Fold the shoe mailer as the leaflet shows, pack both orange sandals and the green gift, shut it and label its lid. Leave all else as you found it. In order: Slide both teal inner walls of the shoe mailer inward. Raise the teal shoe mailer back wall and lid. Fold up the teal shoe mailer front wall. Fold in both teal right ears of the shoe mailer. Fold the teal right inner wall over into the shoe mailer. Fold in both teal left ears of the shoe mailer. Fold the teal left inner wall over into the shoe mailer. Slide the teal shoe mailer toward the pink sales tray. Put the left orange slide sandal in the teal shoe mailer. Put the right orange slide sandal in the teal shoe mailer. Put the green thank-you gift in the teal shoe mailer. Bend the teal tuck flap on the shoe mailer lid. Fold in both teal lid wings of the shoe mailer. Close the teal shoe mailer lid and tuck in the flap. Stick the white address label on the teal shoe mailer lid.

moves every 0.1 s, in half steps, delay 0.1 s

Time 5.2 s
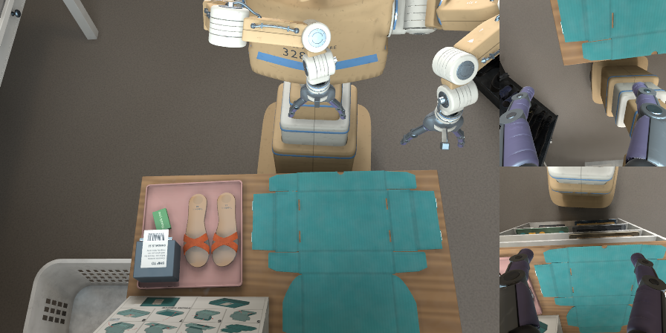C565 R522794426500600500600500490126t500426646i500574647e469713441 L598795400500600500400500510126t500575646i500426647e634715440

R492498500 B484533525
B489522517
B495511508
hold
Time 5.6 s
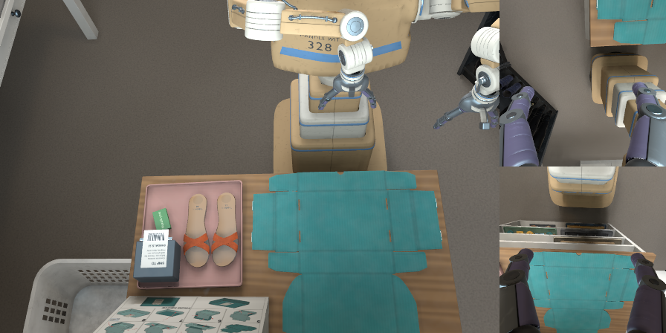C565 R541794431500600500600500497126t500426646i500574647e487713443 L620795411500600500400500502126t500575646i500426647e651715453

hold
hold
hold
hold
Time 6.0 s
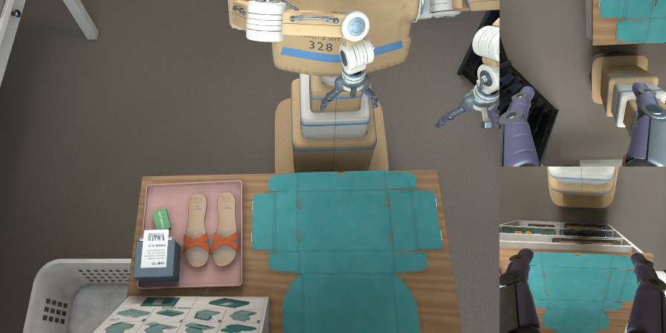C565 R541794431500600500600500498126t500426646i500574647e488713443 L620795411500600500400500502126t500575646i500426647e653715454

hold
hold
R498502501e503512495 L498502501e504512493
R499514504e505538481 L500514502e513542482
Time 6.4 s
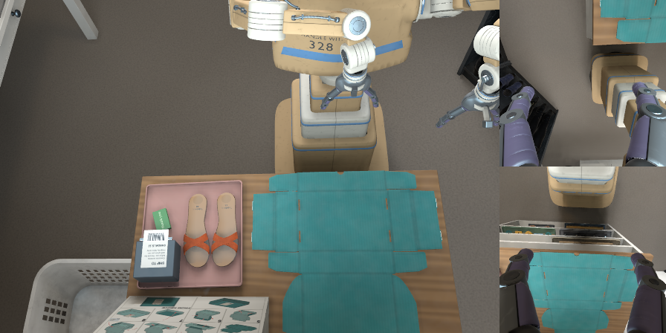C565 R542794431500600500600500498126t500426646i500574647e488713443 L620795411500600500400500502126t500575646i500426647e653715454

R499532504e505566470 L500530502e516568477
R498546501e506580468 L500546502e511568482
R498552501e506576475 L497550503e505558489
R497546503e505558487 L495544503e502548492
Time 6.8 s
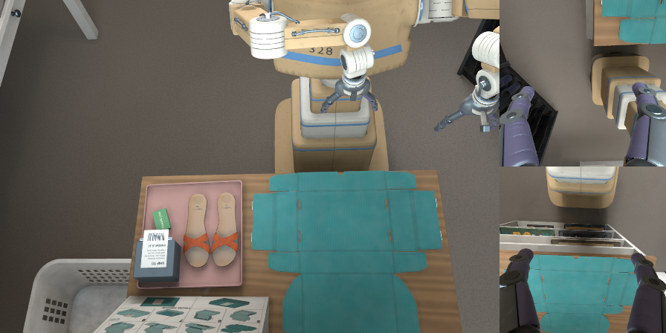C565 R542801431500600500600500498126t500426646i500574647e488724438 L620802411500600500400500502126t500575646i500426647e656726451

R497538503e503544495 L497536503e499542496
R497524503e503534503 L499524504e498534500
L499508504
hold
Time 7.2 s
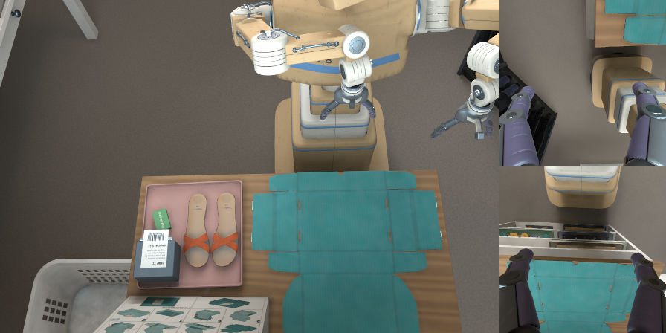C565 R542809431500600500600500498126t500426646i500574647e489735436 L620810411500600500400500502126t500575646i500426647e656735450

hold
hold
hold
R472500462491484510500e499472520 L490496467491484510500e500504498
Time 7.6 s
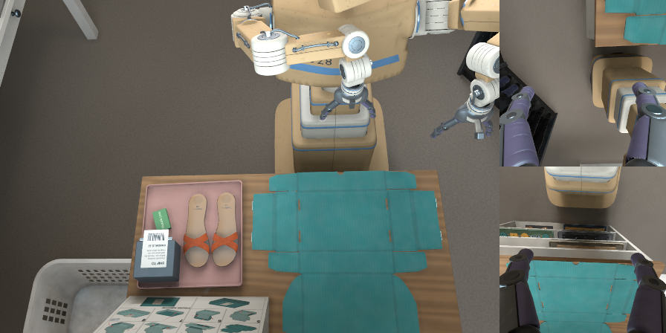C565 R542809431500600500600500498126t500426646i500574647e489735436 L620810411500600500400500502126t500575646i500426647e656735450

R442498424481468518500e498446543 L481496434481468518500
R429496404478462521500e500442551 L477496418478462521500
R429496404478462521500e503462538 L477496418478462523500
R431496405478462521500e502484517 L476496420476462523500
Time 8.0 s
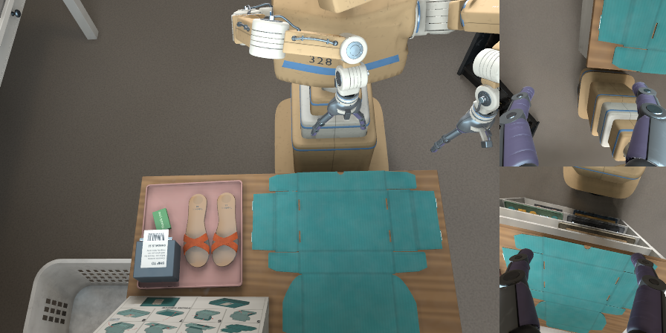C565 R532810418490599490598512516126t500426646i500574647e488726443 L617810400491599490402489484126t500575646i500426647e656737449

R429498404476462523500e494498499 L477498418476460523500
R430500407476462523500 L476498420476460523500
R430502407476460523500 L477500418476462523500
R430504407476460523500 L476500420476462523500
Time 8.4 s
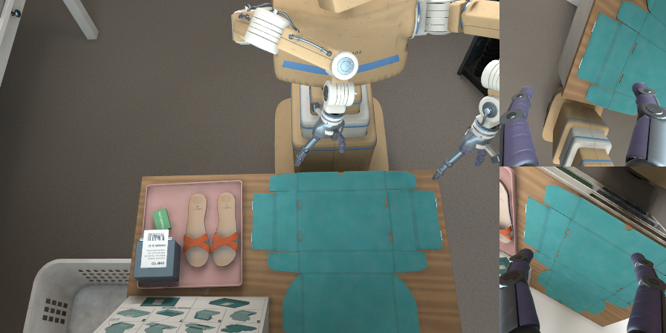C565 R517809397480593471587531538126t500426646i500574647e487724444 L612810382481594470413470461126t500575646i500426647e658742446

R431504405476462523500 L476500420474460522500
R431504405476462523500e464522471 L476502420474460522500
R431504405474460522500e447532462 L475502418475462525500
R429506404474460520500e430544456 L475504418475462525500
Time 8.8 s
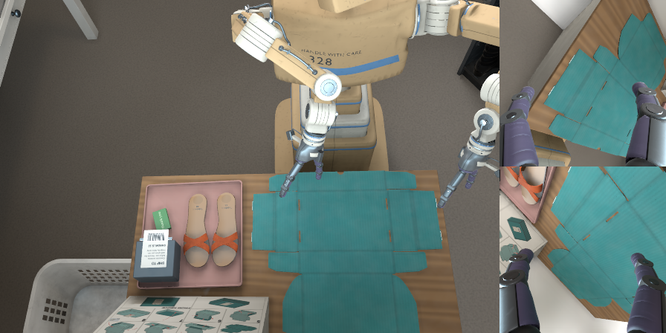C565 R503810375477584450567551554126t500426646i500574647e481726441 L608811364478584450433449446126t500575646i500426647e657748442

R429508402476460523500e417558453 L475506418476460523500
R429510402476462523500e407574452 L474508420474460522500
R429514402474462522500e402578464 L474510420474460522500
R431516405474462520500e407578475 L476512420476460523500
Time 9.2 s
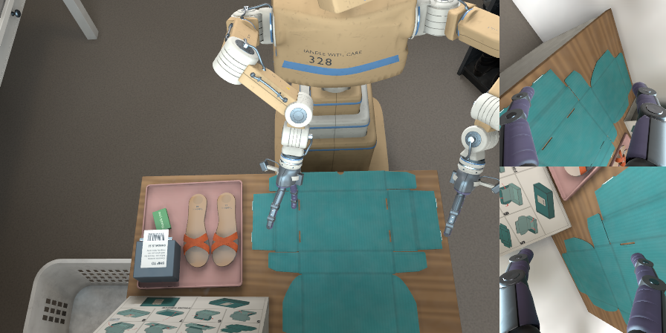C565 R489812354481571432540569560126t500426646i500574647e464737432 L603813345481571432459431440126t500575646i500426647e651754435

R433520405476460523500e413580485 L478516421476462523500
R439530405476460521500e422590489 L479526425476462523500
R446538410475464519500e438594493 L484534432476462523500
R464526446483478512500e464568495 L489524460484476515500
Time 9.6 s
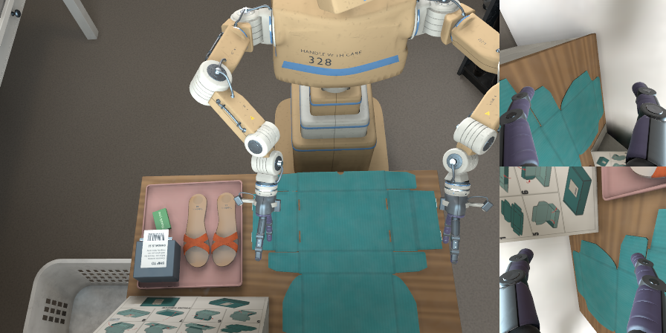C565 R477816335491559420515581557126t500426646i500574647e447753428 L600816330491558419484419443126t500575646i500426647e641762426

R485506484490492506500e487528501 L497508489
L501498504496498501500
L501498504
hold
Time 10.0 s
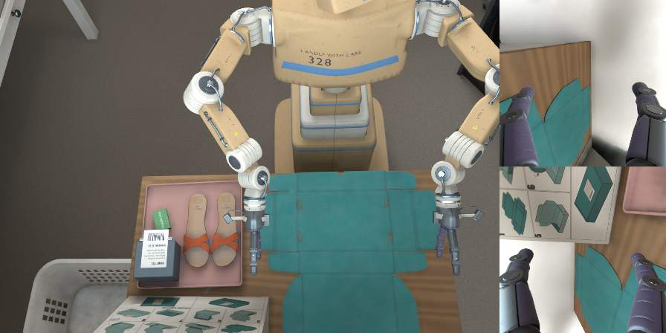C565 R471820325497550414501586550126t500426646i500574647e442760428 L598820323498550414499414450126t500575646i500426647e637767423

R500500502
hold
R501496504 L501494504
R501496506 L501492506
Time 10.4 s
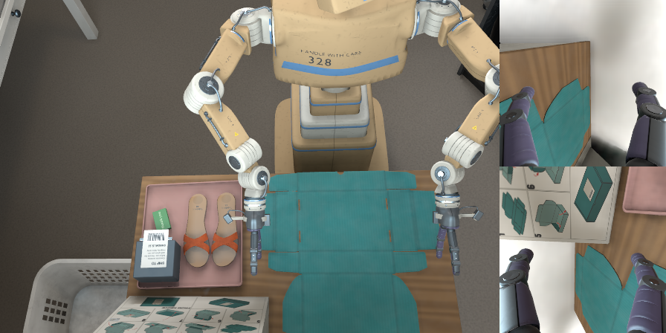C565 R471820325498550413501587550126t500426646i500574647e442761428 L598820322498550413499413450126t500575646i500426647e637767423

R501496504 L501494504
hold
hold
hold
R500510502 L500510502
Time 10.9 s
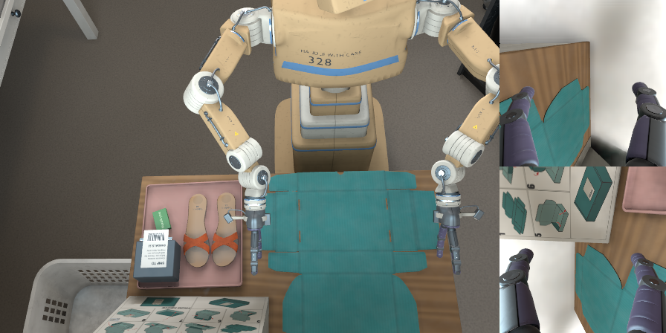C565 R471820326498550413501587550126t500426646i500574647e442761428 L598820323498550413499413450126t500575646i500426647e637767423

R500522502 L500522500
R500530500 L500530500
R501530502 L500530502
R501528504e497536495 L501528504
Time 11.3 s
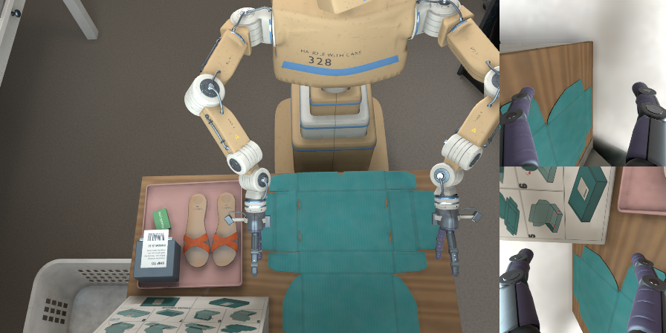C565 R471825325497550413501587550126t500426646i500574647e442763427 L598824322498550413499413450126t500575646i500426647e636770423

R501530506 L501530506
R498528508 L500526508
R499526512 L499526512
R500514516504500499500 L501514515504500499500
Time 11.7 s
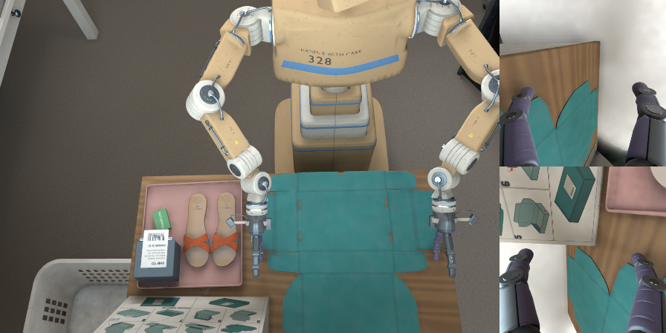C565 R471831326497550414501587550126t500426646i500574647e441769427 L598831323498550413499413450126t500575646i500426647e636773423

R499506520508500500500 L502506519508500500500
R501502523513498499500i500506498 L501502523513500499500
R502504527516498500500i500507497 L501502529516500500500i500494498
R501504531520500501500i500509497 L501502531520500501500i500492497
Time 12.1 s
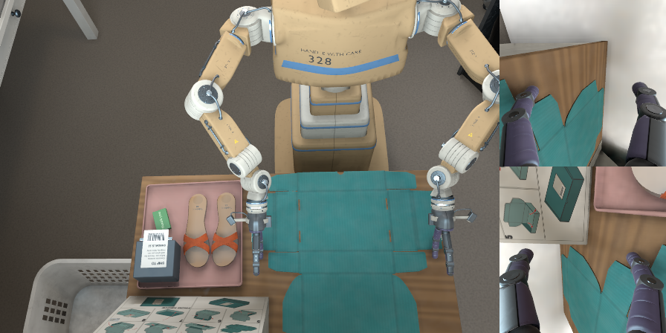C565 R471834329498554416501584554126t500426646i500568649e440768427 L598834326498554416499416446126t500575646i500431649e637773423

R499504537520502501500i500510496 L502504533521500499500i500492497
R501502546515500499500i500512496 L502502544515500499500i500491496
R501504554511500498500i500512495 L501502554509500498500i500489496
R502502558508500500500i500514494 L502500558506500499500i500488495
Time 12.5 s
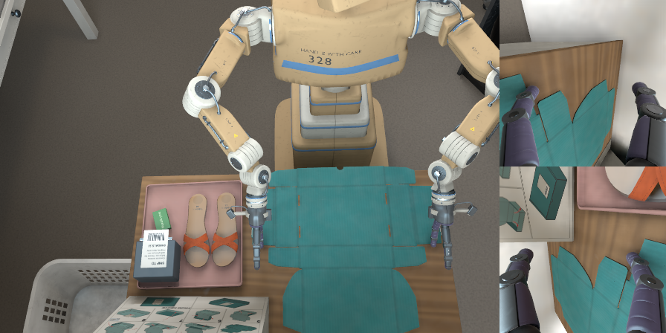C565 R472835337498564423501577564126t500426646i500568649e438765429 L598835334498564424499424436126t500574646i500431648e638770424

R502504560506500499500i500514494 L502502560506500499500i500488495
R502504558506500499500i500515494e485488511 L504504559506500499500i500488495e518492509
R502504558508500502500i500515494 L502504558508500500500e515490508
R502506560508500502500i500515493 L502504558508500500500i500487495e513490507
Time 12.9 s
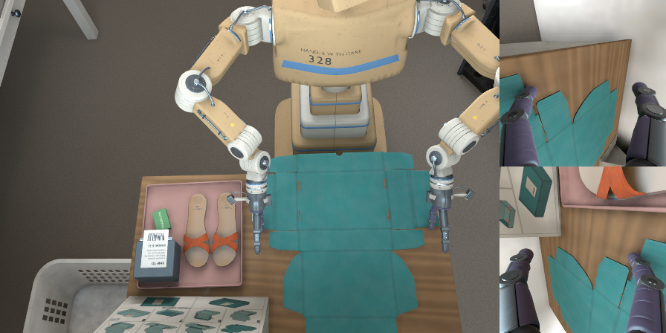C565 R472835348499567426502574567126t500426646i500570648e434762432 L599835345498567426498426433126t500574646i500430648e644768426

R500506558506500499500i500516492 L503504556506500499500i500486494
R499506545i500517492 L501504546i500486494
R500504525 L500502525i500485493
R500504502i500517492 L500502502i500485493
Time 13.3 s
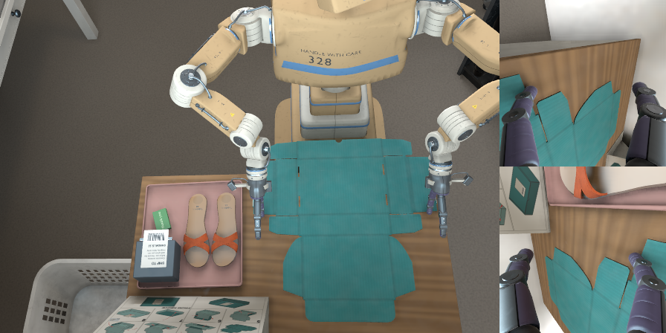C565 R472835359499570429502571570126t500425646i500571647e431760434 L599835356498570429498429430126t500575646i500429648e647766429

R499504485i500517492 L499504485i500485493
R500506482i500516492 L500504482i500486493
R500506484 L500504482
Ri500509495 Li500492496
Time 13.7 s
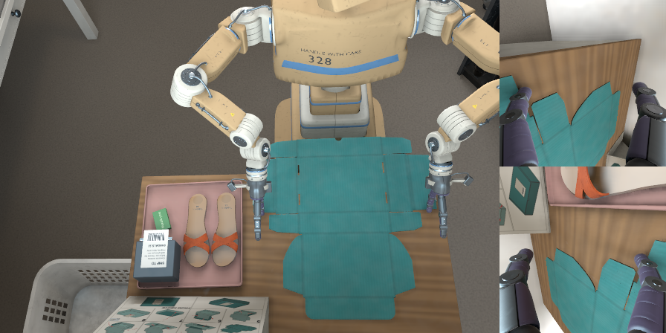C565 R472834357499571430502570571126t500425646i500579644e432760433 L599834355498571430498430429126t500575646i500422645e646766428

R499508496i500506497 L499506494i500496498
Ri500504499 Li500498499
R500508500496500501500i500502500 Li500500499
Ri500500501 Li500501501
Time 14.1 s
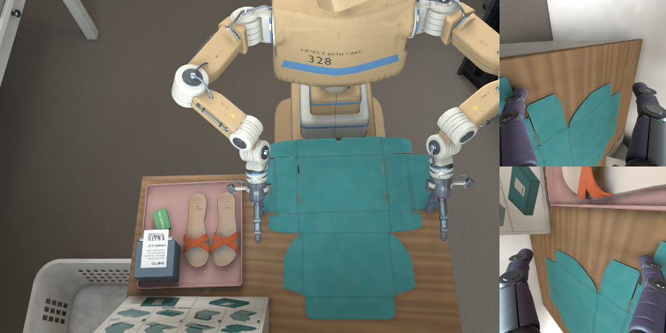C565 R472834356499572430502570572126t500425646i500582642e432760433 L599834353498572431498431428126t500575646i500418643e645765428

R503504503496500499500i500499501 L499502496493500504500i500503502
R522472520501502488500i500498501 L499480485485502529500i500504502
R546440538506506475500i500498501 L496458472476506556500i500507503
R569436562510508467500i500495501 L496448456470508571500i500506503
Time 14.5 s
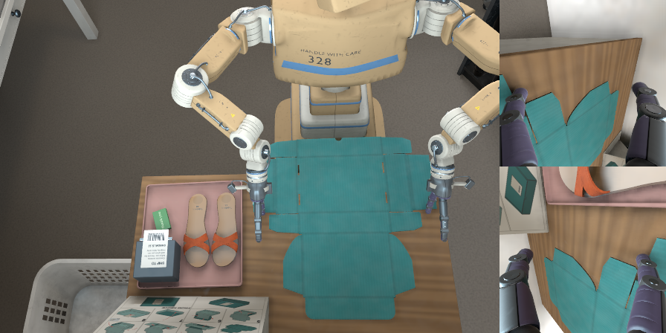C565 R474833357501573432504568573126t500425646i500580645e432759433 L599834352492570429504429429126t500575646i500420644e649767430

R582458578512506466500i500495502e507474504 L495458445470508573500
R587482581512506466500i500496501e513484497 L496488439470508573500
R589494582514506466500e519494490 L497512444471506569500
R589506582516506467500e522500487 L502514467479504544500i500501500
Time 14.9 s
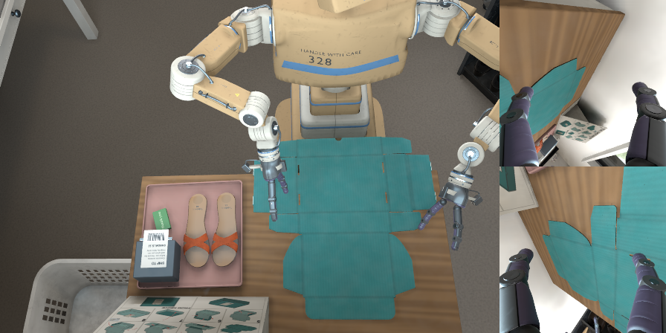C565 R491824372515577438523558578126t500426646i500575646e432753435 L596827340459544420538429441126t500575646i500425647e660780438

R591512584516506467500 L502504490
R587518583514506466500
R589524584515506465500
R586534579516506467500
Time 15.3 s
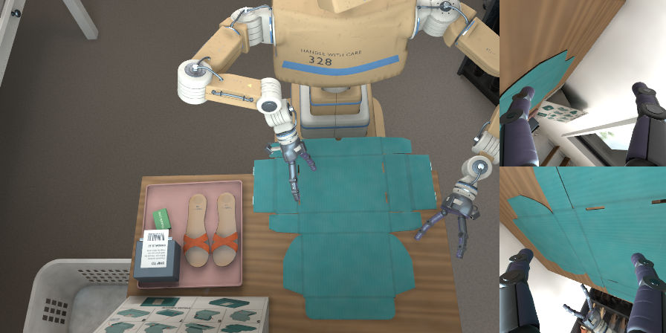C565 R510827389531577445539543581126t500426646i500574646e438754432 L597829336450528418550432446126t500574646i500426647e659788439

R584542578516506467500
R574558570514506466500
R560570558514504468500e504598484
R534560537507502481500e498582493
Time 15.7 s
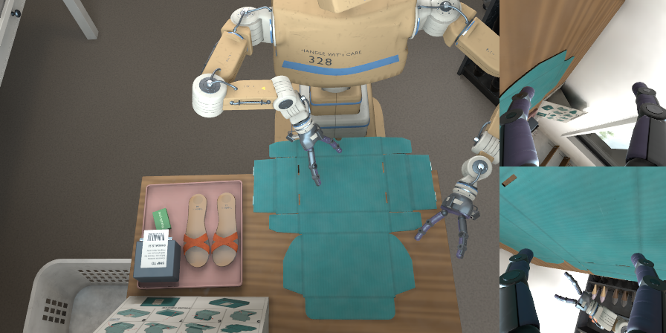C565 R528836404546574451551523583126t500426646i500574646e446765426 L597829336450528418550432447126t500574646i500426647e659788439

R509536515497500495500
R499524506491500502500
R497518503493500504500 L494498499
R498510501 L473508483
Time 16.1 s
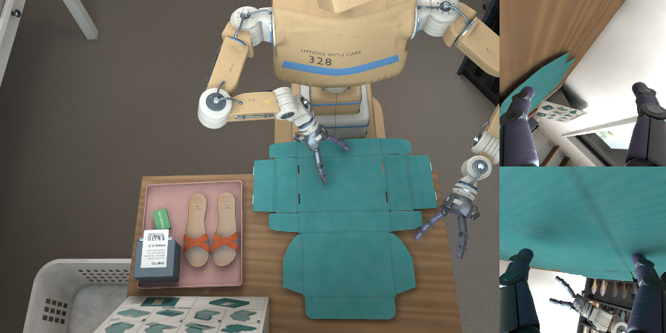C565 R533846409551571452554517583126t500426646i500574646e447777425 L597829336450528418550432447126t500574646i500426647e659788439

L449518465
R498500501 L435524455
Ri500499501 L440522459
R500502502505500497500 L461510474
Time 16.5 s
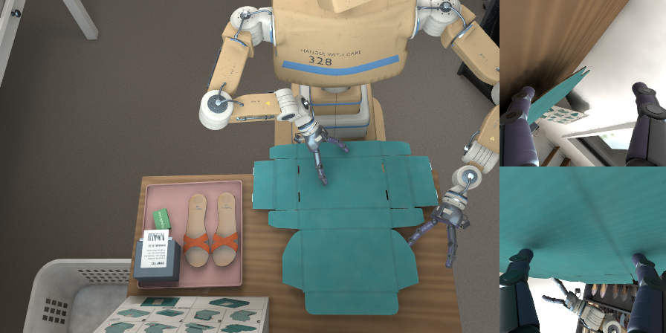C565 R532848409550571450554519582126t500426646i500575646e447778424 L588833329450528418550432446126t500574646i500426647e650792432

R500504502512500493500 L483498492
R498504500517500488500 L494492501
R498506500520500486500 L496490501
R496508499524500485500 L494490499
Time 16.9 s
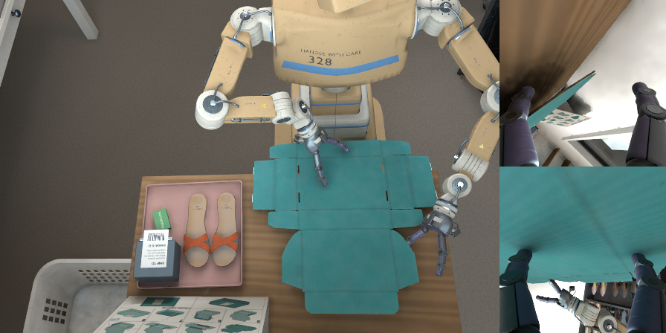C565 R533848409554572456554511583126t500424645i500574647e442780426 L583834326450528418550432447126t500574646i500426647e645793429

R496510499527500484500t500503501i500499500 L496490499500502500500
R496512501519500488500 L498490500500510500500
Rt500506503 L499482504500520500500
Rt500507503i500501500 L494452515500532502500
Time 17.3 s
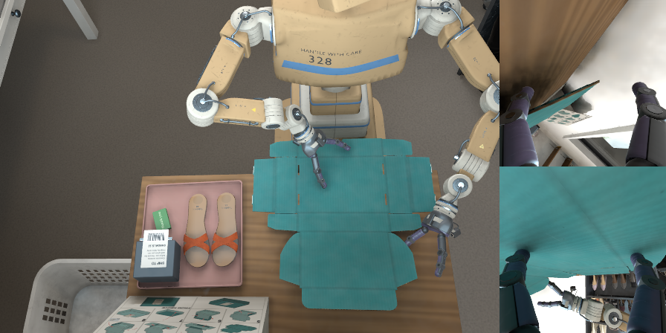C565 R533847409560571463555497584126t500422644i500573647e436782429 L582833325448527419548431446126t500574646i500425646e644793429

R497516503511500497500 L490418531499542504500
Rt500508503 L490406551503546505500
R497514503 L489410569511544507500
Rt500509504 L490434582530534505500i500502501e531436516
